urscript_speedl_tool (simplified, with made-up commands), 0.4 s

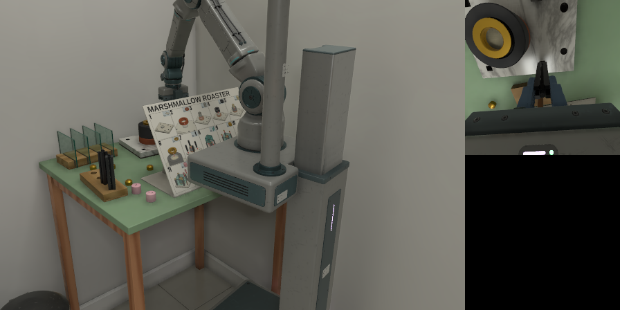R -224 481 1620, 0 100 0, 79 0 61, 22. Base. Camera 617, 1 37 93, 100 -2 0

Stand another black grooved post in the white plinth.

speedl(in_tool([0.001, -0.001, 0.023, 0.00, 0.00, 0.00]), a=5)
rq_move(255)
set_base([0.000, 0.000, 0.000])
